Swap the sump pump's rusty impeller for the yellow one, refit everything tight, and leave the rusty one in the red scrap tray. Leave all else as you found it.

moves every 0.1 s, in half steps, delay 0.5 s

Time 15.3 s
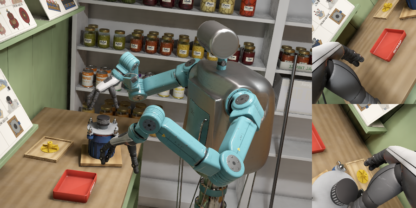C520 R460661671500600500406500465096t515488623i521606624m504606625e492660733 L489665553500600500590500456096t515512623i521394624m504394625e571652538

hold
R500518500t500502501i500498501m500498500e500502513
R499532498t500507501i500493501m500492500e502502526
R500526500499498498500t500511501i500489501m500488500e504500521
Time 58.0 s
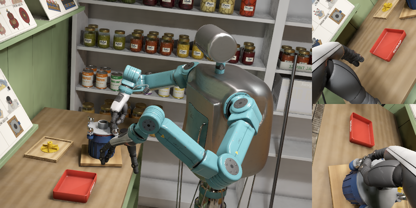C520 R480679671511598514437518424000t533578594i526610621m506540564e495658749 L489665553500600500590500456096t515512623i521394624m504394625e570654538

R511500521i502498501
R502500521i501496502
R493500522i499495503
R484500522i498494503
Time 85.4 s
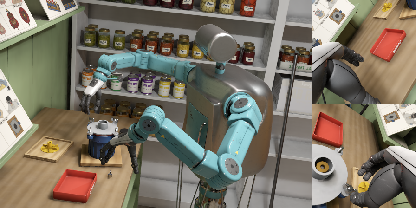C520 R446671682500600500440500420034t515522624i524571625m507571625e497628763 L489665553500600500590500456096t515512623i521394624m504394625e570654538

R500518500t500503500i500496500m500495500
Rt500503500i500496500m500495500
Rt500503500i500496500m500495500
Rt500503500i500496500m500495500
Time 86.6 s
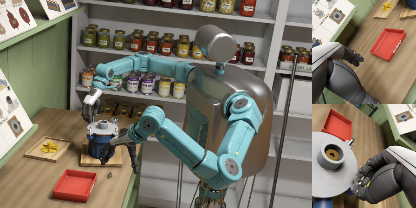C520 R445681682500600500448500415011t515532624i524558626m506558626e497631763 L489665553500600500590500456096t515512623i521394624m504394625e570654537

R501498502500398500500t501512496i498492497
R501492502500406500500m499493497
R501484502500442500500
R501474502500470500500
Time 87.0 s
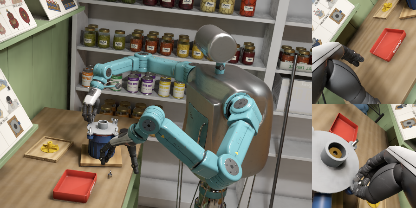C520 R445681682500600500470500404009t516534624i524558625m506556625e496632761 L489665553500600500590500456096t515512623i521394624m504394625e570654537

R501468502501480502500t501510497i499494497m500494497
R494468510501490502500t501511496i499493497
R478476531500514500500t501510497
R464496557502536499500t501508498i499495499m500496498
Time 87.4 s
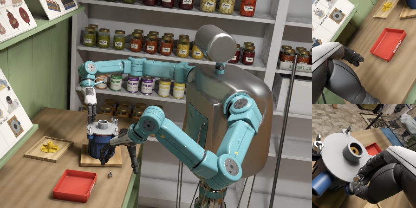C520 R445679682501600500530499405008t515534624i524558625m506556625e489635749 L489665553500600500590500456096t515512623i521394624m504394625e570654537

R451520576500552500500
R446542584500558500500
R447556581500560500500
R450570575501560502500t500510497
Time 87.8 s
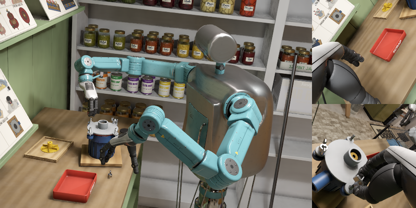C520 R444673685500600500534500406008t515533624i524558625m506556625e488632748 L489665553500600500590500456096t515512623i521394624m504394625e570654537

R457582565501560502500t501511497i499494498m499495498
R465592554501560502500t501513496i499493497m499494497
R473600540501560502500e521522523
R481602530500558500500i498493497e517520516
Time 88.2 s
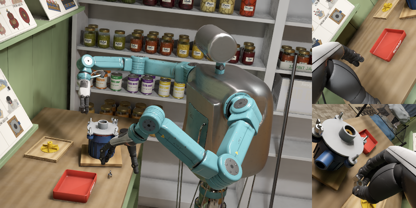C520 R433681702501600500495500400009t516533624i524558625m506556625e494635758 L489665553500600500590500456096t515512623i521394624m504394625e570654537

R490598516500554500500e510524506
R496586506501542502500e507522501
R500560500499522503500e500516496
R501536497
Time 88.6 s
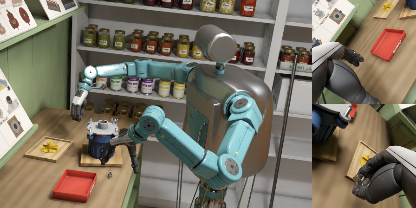C520 R425700714501600500452500412008t516533624i524557625m506555625e499641764 L489665553500600500590500456096t515512623i521394624m504394625e570654537

R499514498500502500500t500511496i499494498m500496498
Rt500508498i499495499m500497499
R500502500
hold
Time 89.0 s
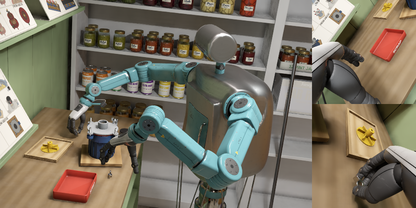C520 R424717716501600500429500430008t516533624i523558625m506555625e500645764 L489665553500600500590500456096t515512623i521394624m504394625e570654538

Rt500505499i500497499m500498499
R500504500500498500500t500501500i500500499m500499500
Rt500499500i500501500m500501500
R502504499500498500500i500502500m500502500
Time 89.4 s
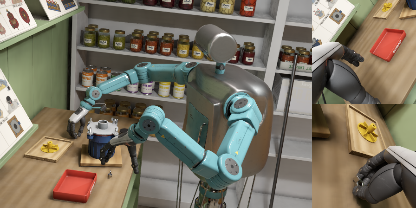C520 R424719716500600500428500431009t515533624i523557625m506556625e500645764 L489665553500600500590500456096t515512623i521394624m504394625e570654538

Rt500498500i500502500m500503500
R500504500500498500500t500497500i500503500m500503500
R500500500t500490500i500510500m500512500
R500496500t500485500i500515500m500517500
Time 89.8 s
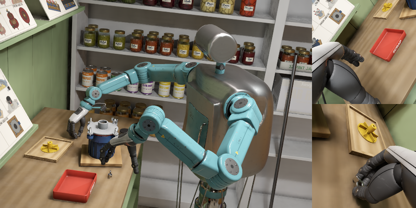C520 R424719716500600500428500430010t515532624i524558625m506556625e500646764 L489665553500600500590500456096t515512623i521394624m504394625e570654538

R500482500t500485500i500514500m501512500
R500460500t500495500i500505500m501505500
R504436498500498500500t500502500i500499500m500499500
R507412496500496500500m500499500
